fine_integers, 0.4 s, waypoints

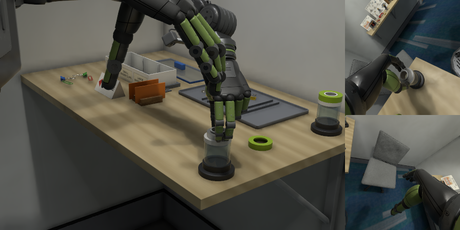R 397 -291 316, 0 0 -100, 100 0 0, 96, tips 15 -12 123, 21 106 124, 4 106 125, -13 107 122, -28 104 102. L 500 77 97, 0 0 -100, -17 99 0, 39, tips 15 -20 124, 23 -74 125, 6 -73 125, -10 -43 56, -22 -42 51. Base. Camera 416 -818 481, -1 93 -37, 100 1 0
39711,-29083,31617,22225,22203,18,9600,1494,-1202,12307,2111,10564,12424,395,10632,12533,-1255,10667,12163,-2815,10435,10223,50040,7713,9707,-2705,31253,-16,3858,1531,-2035,12436,2326,-7447,12512,641,-7340,12483,-988,-4287,5591,-2183,-4198,5053,0,0,0

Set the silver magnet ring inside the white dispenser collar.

39782,-29081,31586,22218,22199,16,9600,1492,-1200,12307,2113,10562,12425,393,10631,12533,-1256,10666,12164,-2815,10434,10224,50048,7740,9596,-2708,31283,20,5269,1523,-1114,12465,2340,-8309,12552,643,-8214,12535,-993,-4194,5779,-2119,-4096,5139,1,-4,2
